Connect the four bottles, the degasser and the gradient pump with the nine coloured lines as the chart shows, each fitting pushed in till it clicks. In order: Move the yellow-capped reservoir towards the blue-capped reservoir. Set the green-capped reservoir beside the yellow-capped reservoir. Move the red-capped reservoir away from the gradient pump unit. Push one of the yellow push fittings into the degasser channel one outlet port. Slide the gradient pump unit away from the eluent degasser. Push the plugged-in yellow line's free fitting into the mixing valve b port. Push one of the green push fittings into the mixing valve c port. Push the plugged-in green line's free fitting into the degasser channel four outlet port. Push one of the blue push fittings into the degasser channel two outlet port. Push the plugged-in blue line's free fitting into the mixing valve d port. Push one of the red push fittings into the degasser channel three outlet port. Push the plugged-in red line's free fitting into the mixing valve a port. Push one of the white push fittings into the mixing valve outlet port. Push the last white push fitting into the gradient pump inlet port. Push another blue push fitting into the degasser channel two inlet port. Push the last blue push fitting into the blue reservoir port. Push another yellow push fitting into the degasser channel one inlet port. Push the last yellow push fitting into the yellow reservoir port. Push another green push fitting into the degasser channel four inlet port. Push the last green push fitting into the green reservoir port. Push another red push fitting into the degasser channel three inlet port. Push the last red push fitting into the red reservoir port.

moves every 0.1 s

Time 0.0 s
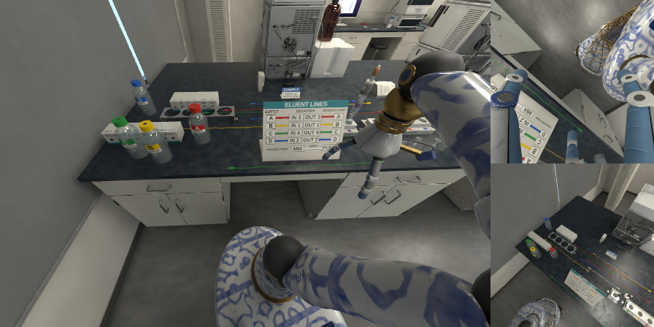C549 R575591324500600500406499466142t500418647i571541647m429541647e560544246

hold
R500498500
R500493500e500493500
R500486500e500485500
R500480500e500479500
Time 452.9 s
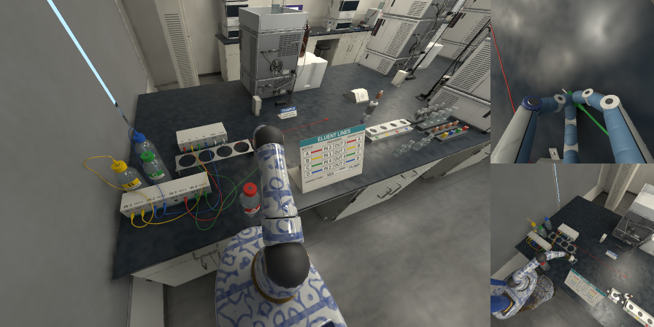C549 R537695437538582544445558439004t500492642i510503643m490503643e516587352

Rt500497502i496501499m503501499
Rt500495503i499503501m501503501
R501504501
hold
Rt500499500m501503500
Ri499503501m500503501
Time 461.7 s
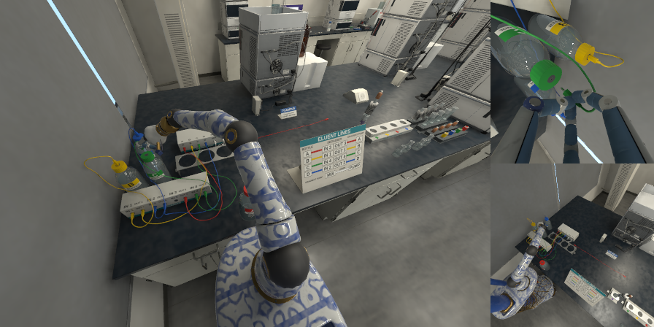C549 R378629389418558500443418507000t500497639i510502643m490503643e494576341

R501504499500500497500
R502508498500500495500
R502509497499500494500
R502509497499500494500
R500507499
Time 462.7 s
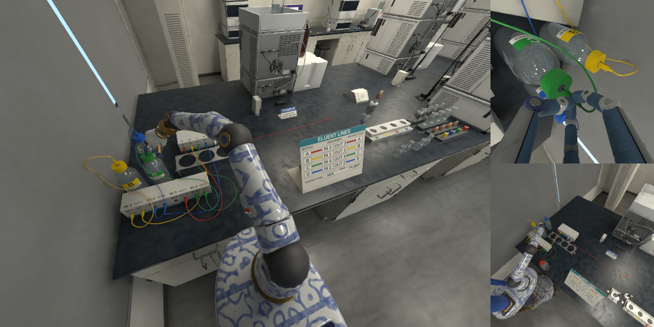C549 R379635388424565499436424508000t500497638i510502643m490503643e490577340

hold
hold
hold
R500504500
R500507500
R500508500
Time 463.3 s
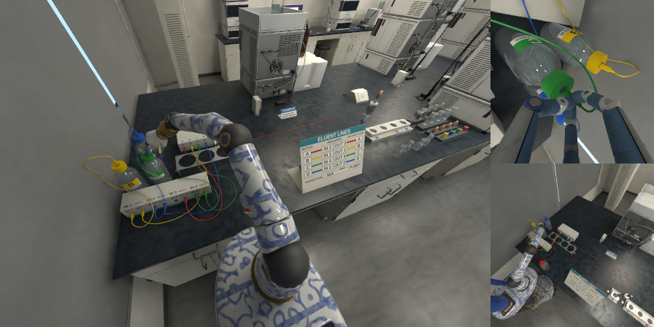C549 R379636388423564500436424508000t500497638i510502643m490503643e490578341

R500508500
R500509500
R500510500
hold
hold
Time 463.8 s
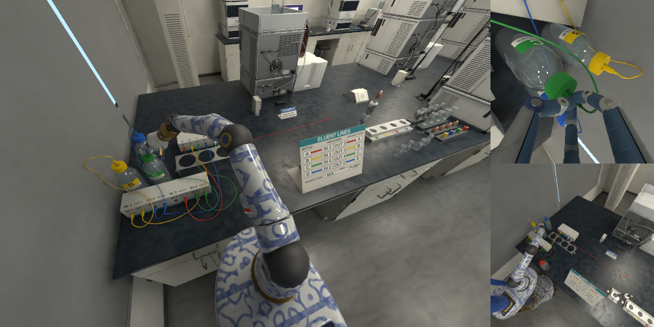C549 R379638388423564500436423507000t500498638i510503644m490504643e491578342

R500503500t500510494i471486476m528486477
R501500500t500500501i484493489m516493490
R502499500t500484507i503505501m497504501
R504499500t500479508i510509503m491507503
R510497499i511510503m489509503
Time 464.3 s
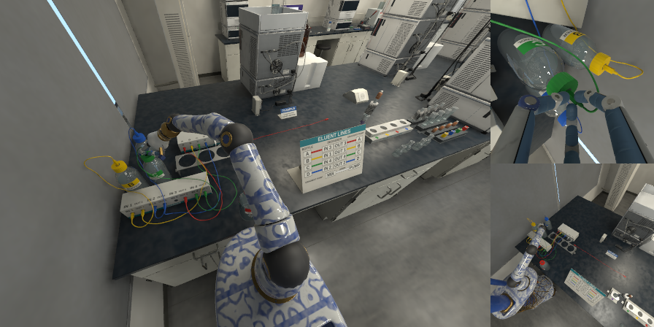C549 R380638388424564500436424508017t500483645i514508645m486508645e491578341

R515494499i510508503
R522493499i504503501m496503501
R528491499i501500500
R534489498500500500500i499499500m501499500
R538487498
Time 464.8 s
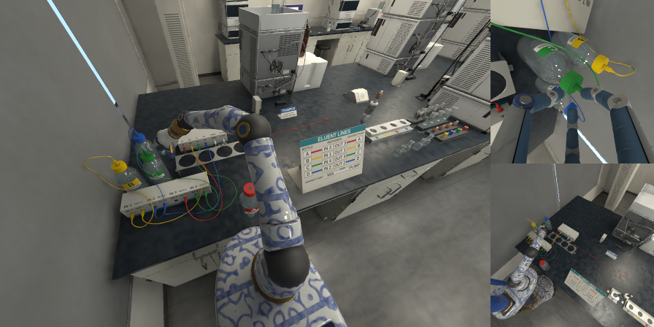C549 R394633388423564500436424508030t500477646i520512647m480512646e503570341

R538485500500502499500
R536484503501505498500
R535483504504507497500
R535482505508507496500
R537483507514503493500
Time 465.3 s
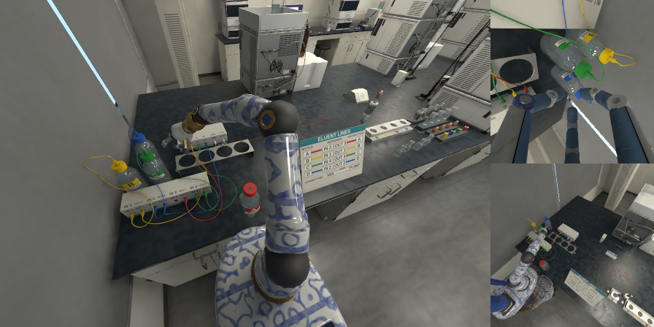C549 R414625390427567514433426507030t500477646i520512647m480511646e517556332

R540486510520498489500
R545489515524496484500
R551490518525495480500
R558491522523496475500
R563493526520498472500
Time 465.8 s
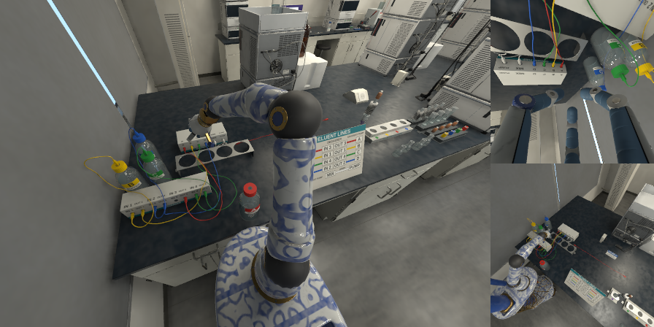C549 R441619400449577539414455476030t500477646i520512647m480511646e520543317

R563494528516499473500
R562495527513500474500
R561498527512500475500
R559501527512499476500
R559504528511496475500
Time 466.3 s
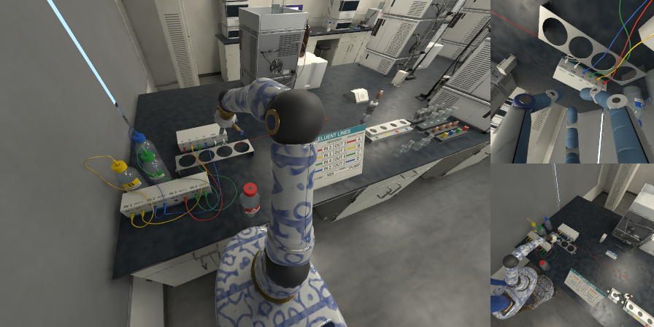C549 R474619415482580557405502468030t500477646i520512647m480511646e518540310

R557505528510494473500
R556506528508493471500
R553507527506492469500
R548508525503490468500
R543507523501489469500
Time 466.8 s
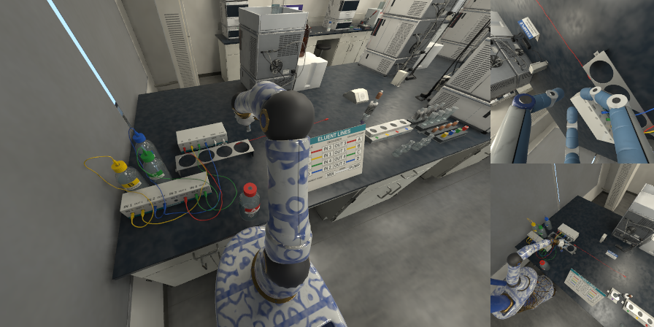C549 R502622428513575565427551455030t500477646i520512647m480511646e516543315

R541507521499489471500
R538507520498490472500
R536507519498493475500
R531507517498495479500
R524506513498498485500
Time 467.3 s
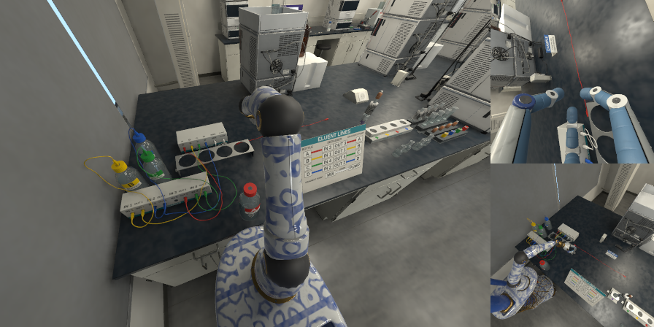C549 R520625437533568565459572444030t500477646i520512647m480511646e515549324

R517504509499499490500
R508502505500500494500
hold
hold
hold
hold
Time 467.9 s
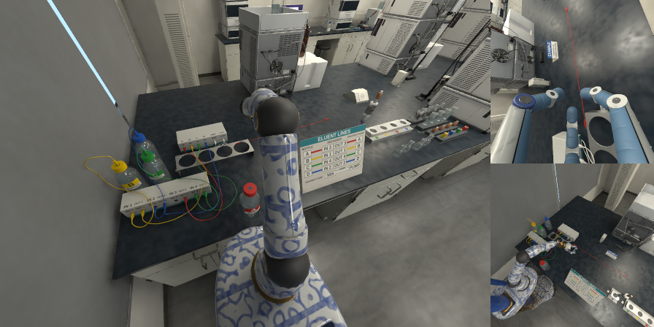C549 R525627440539565565467576444030t500477646i520512647m480511646e514551327

B500497500
B499491500
B499484500
B499478500
B499472501
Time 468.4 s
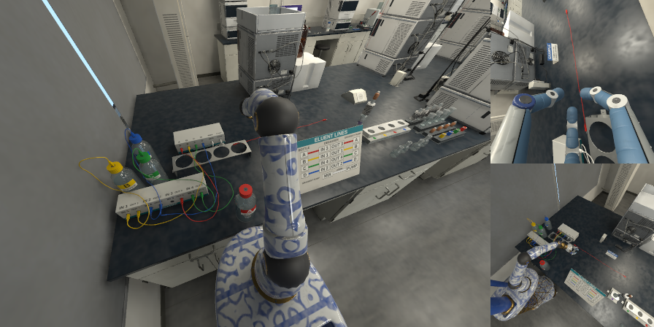C549 R524627440539565565467576444030t500477646i520512647m480511646e515551327

B498466501
B497460501
B497455500
B497451500
B497448501
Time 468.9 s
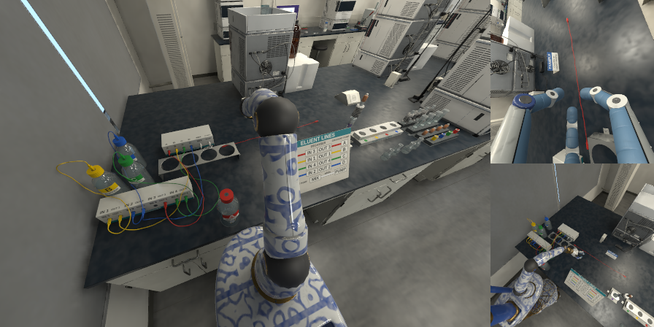C549 R525627440539565565467576444030t500477646i520512647m480511646e517551328

B497445501
B497443501
B496442501
B496442501
B496442501
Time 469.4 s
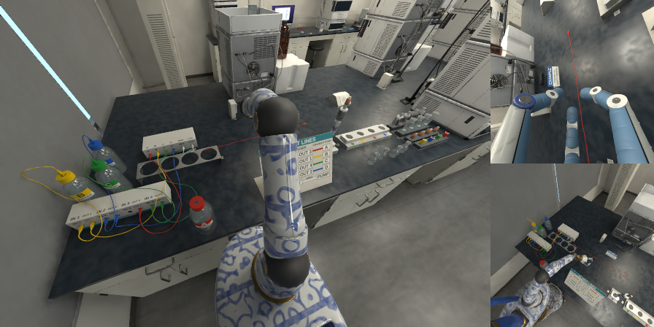C549 R524627440539565565467576444030t500477646i520512647m480511646e514551327

B497443500
B497445500
B497448501
B497451501
B497455501
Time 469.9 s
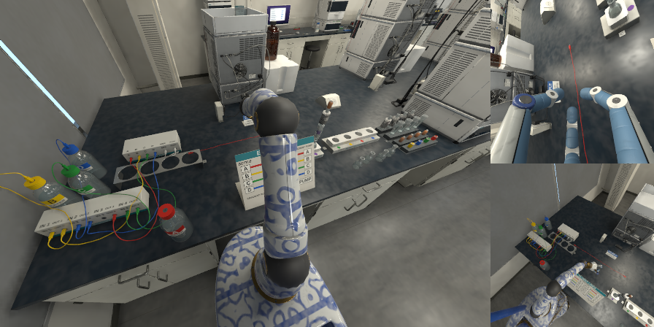C549 R524627440539565565467576444030t500477646i520512647m480511646e514551327

B497460500
B498465500
B499471500
B499477501
B499484501
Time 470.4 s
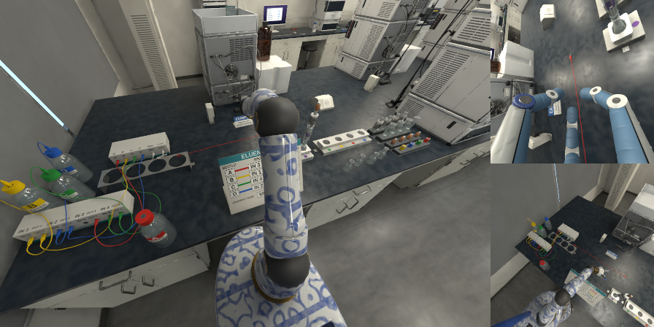C549 R524627440539566565467576443030t500477646i520512647m480511646e514551326

B499491500
B501496500
B505497500
B512494500
B520490500
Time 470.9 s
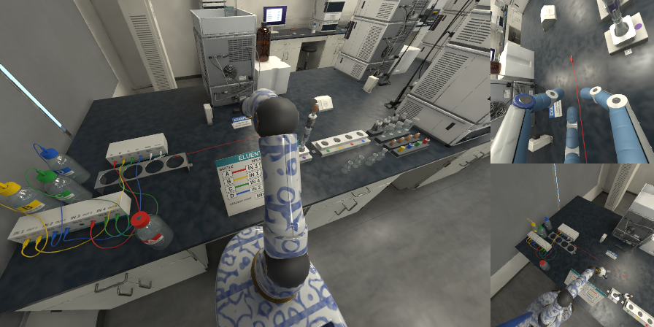C549 R524626440539565565467576444030t500477646i520512647m480511646e514551327

B527487500
B532485500
B536482500
B539480500
R501500501 B541479500
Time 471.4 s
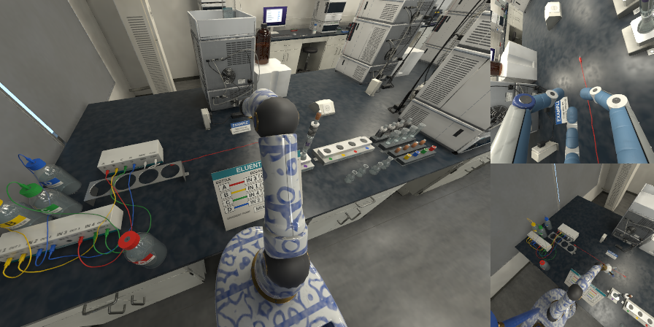C549 R524627440539565565467576444030t500477646i520512647m480511646e514551327

B541480500
B540481500
B537482500
B532484500
B526486500
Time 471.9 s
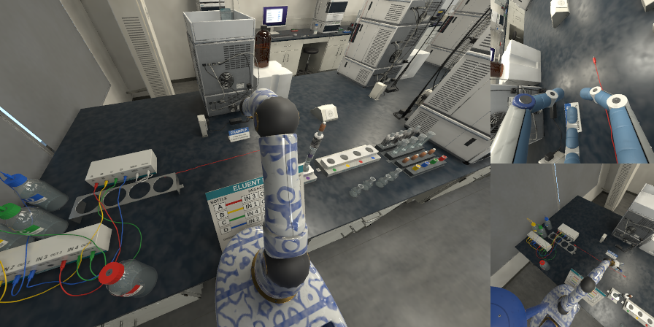C549 R525627440539566565467576443030t500477646i520512647m480511646e514551326

B519490500
B512494500
hold
hold
hold
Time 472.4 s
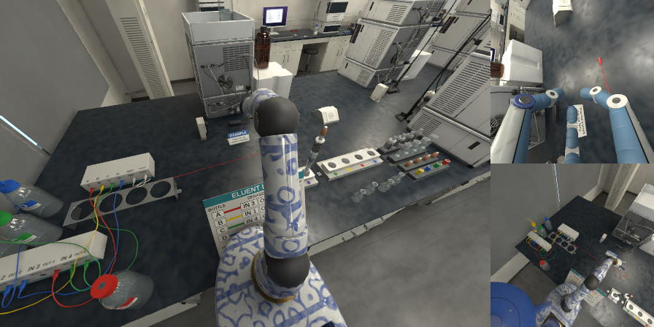C549 R525627440539565565467576444030t500477646i520512647m480511646e514551327

hold
R501501501
R505508501
R510517503
R516527505500501500500
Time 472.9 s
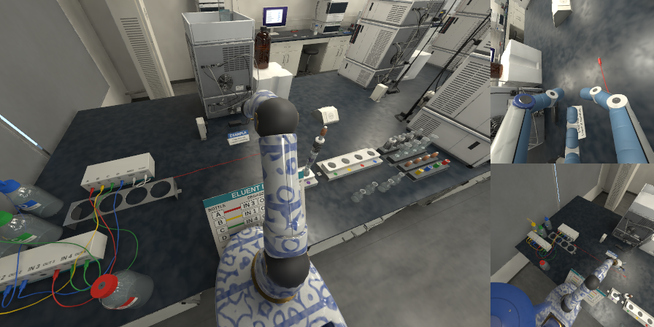C549 R527630441539565565467576443030t500477646i520512647m480511646e514552328

R520535506
R524543507501502500500
R527547508501502500500
R528549508501502500500
R529549508
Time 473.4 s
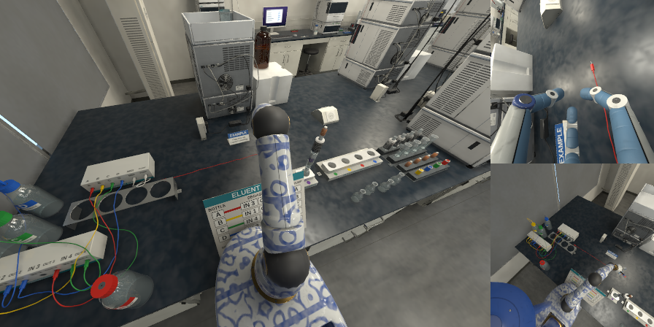C549 R538650444541565564465576445030t500477646i520512647m480511646e513564338

R528549508501502500500
R527548509
R523544509
R519538509
R514531508501501500500
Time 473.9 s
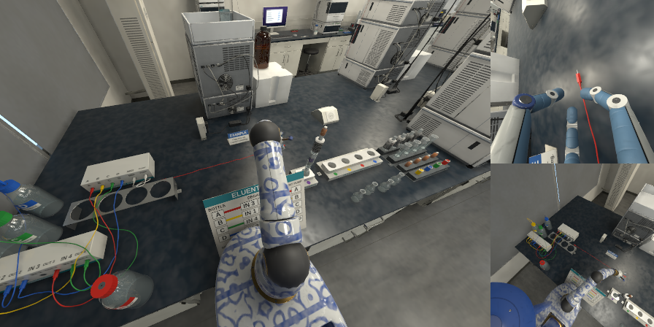C549 R552677449542565563464576446030t500477646i520512647m480511646e513582349

R509524507
R505516506
R503509504
R501504502
hold
